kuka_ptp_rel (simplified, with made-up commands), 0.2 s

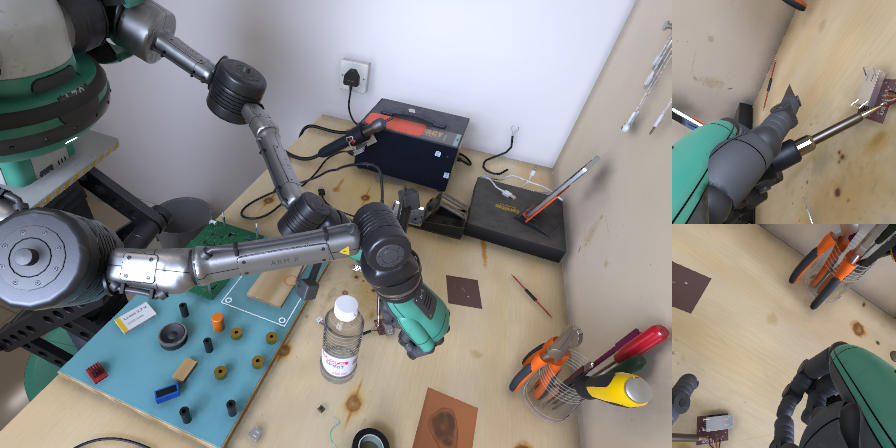R joints 71 17 -47 52 43 -73 35, 689 -149 65, -22 19 -96, 96 -14 -25, 0, tips 17 40 106, 20 51 108, 7 44 69, -10 41 61, -22 40 55. L joints 75 -2 -86 55 11 -80 57, 653 4 32, 17 50 -85, -98 6 -17, 0, tips 66 -95 79, 22 -46 76, 5 -43 70, -12 -40 63, -29 -44 58. Torso joints 217. Base. Camera 618 -517 558, -9 76 -64, 98 18 7

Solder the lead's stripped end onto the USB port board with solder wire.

L: PTP_REL {A1 0.06, A2 0.17, A3 0.05, A4 0.15, A5 0.05, A6 0.00, A7 -0.08}
